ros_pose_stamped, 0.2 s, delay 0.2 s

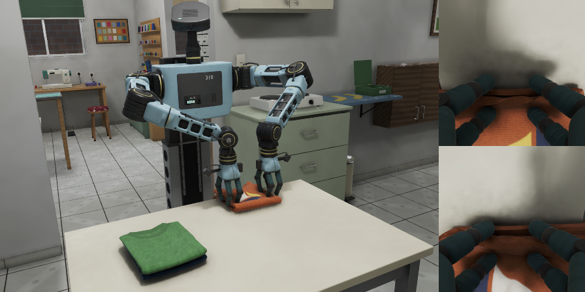R 459 -51 25, 1 0 -100, -100 0 -1, 32, tips 19 -24 131, 19 24 131, -19 24 131, -19 -24 131. L 461 109 23, 1 -1 -100, 100 -1 1, 31, tips 19 24 131, 19 -24 131, -19 -24 131, -19 24 131. Base. Camera 1503 -558 548, -87 40 -27, 42 90 -4
right_pose: {position: {x: 0.4589, y: -0.0508, z: 0.0246}, orientation: {x: -0.706, y: 0.708, z: -0.002, w: 0.003}}
right_gripper: {position: 0.0321}
right_thumb: {thumb_x: 0.0185, thumb_y: -0.0242, thumb_z: 0.1311}
right_index: {index_x: 0.0186, index_y: 0.0241, index_z: 0.1313}
right_middle: {middle_x: -0.0186, middle_y: 0.0241, middle_z: 0.1312}
right_ring: {ring_x: -0.0186, ring_y: -0.0237, ring_z: 0.1309}
left_pose: {position: {x: 0.4607, y: 0.1089, z: 0.0229}, orientation: {x: 0.711, y: 0.704, z: 0.000, w: 0.005}}
left_gripper: {position: 0.0314}
left_thumb: {thumb_x: 0.0185, thumb_y: 0.0237, thumb_z: 0.1311}
left_index: {index_x: 0.0186, index_y: -0.0239, index_z: 0.1313}
left_middle: {middle_x: -0.0186, middle_y: -0.0241, middle_z: 0.1310}
left_ring: {ring_x: -0.0186, ring_y: 0.0243, ring_z: 0.1311}
base: {forward: 0.0000, left: 0.0000, turn_left: 0.000}

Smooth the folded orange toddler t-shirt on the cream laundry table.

right_pose: {position: {x: 0.4589, y: -0.0508, z: 0.0262}, orientation: {x: -0.706, y: 0.708, z: -0.002, w: 0.002}}
right_gripper: {position: 0.0368}
right_thumb: {thumb_x: 0.0185, thumb_y: -0.0303, thumb_z: 0.1311}
right_index: {index_x: 0.0186, index_y: 0.0301, index_z: 0.1312}
right_middle: {middle_x: -0.0186, middle_y: 0.0321, middle_z: 0.1312}
right_ring: {ring_x: -0.0186, ring_y: -0.0305, ring_z: 0.1312}
left_pose: {position: {x: 0.4602, y: 0.1091, z: 0.0237}, orientation: {x: 0.711, y: 0.703, z: 0.000, w: 0.004}}
left_gripper: {position: 0.0362}
left_thumb: {thumb_x: 0.0185, thumb_y: 0.0298, thumb_z: 0.1312}
left_index: {index_x: 0.0186, index_y: -0.0299, index_z: 0.1313}
left_middle: {middle_x: -0.0186, middle_y: -0.0317, middle_z: 0.1317}
left_ring: {ring_x: -0.0186, ring_y: 0.0303, ring_z: 0.1312}
